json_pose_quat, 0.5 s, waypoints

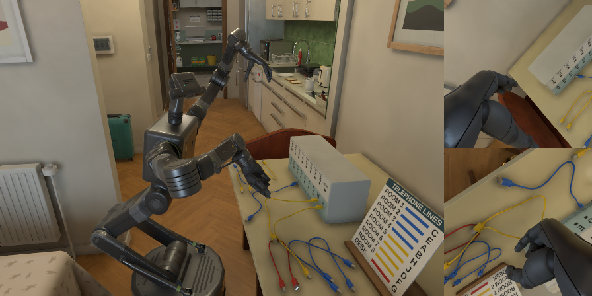R 472 -251 952, 72 -53 -44, 2 66 -75, 14, tips 15 26 124, 15 67 125, 7 43 74, -10 40 66, -22 39 60. L 399 298 1266, 0 0 -100, -100 0 0, 96, tips 15 12 123, 21 -106 124, 4 -106 125, -13 -107 122, -28 -104 102. Base. Camera 462 -1211 1557, -15 90 -40, 99 15 -2
{"right": {"position": [0.472, -0.251, 0.952], "rotation": [0.363, -0.153, 0.835, -0.383], "gripper": 0.014, "thumb": [0.015, 0.026, 0.124], "index": [0.015, 0.067, 0.125], "middle": [0.007, 0.043, 0.074], "ring": [-0.010, 0.040, 0.066], "little": [-0.022, 0.039, 0.060]}, "left": {"position": [0.399, 0.298, 1.266], "rotation": [0.001, 0.707, -0.707, 0.000], "gripper": 0.096, "thumb": [0.015, 0.012, 0.123], "index": [0.021, -0.106, 0.124], "middle": [0.004, -0.106, 0.125], "ring": [-0.013, -0.107, 0.122], "little": [-0.028, -0.104, 0.102]}, "base": [0.000, 0.000, 0.000]}

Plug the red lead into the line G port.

{"right": {"position": [0.494, -0.342, 0.945], "rotation": [0.290, 0.125, 0.908, -0.276], "thumb": [0.016, 0.026, 0.124], "ring": [-0.010, 0.040, 0.065], "little": [-0.021, 0.039, 0.059]}, "left": {"rotation": [0.000, 0.707, -0.707, 0.000]}}
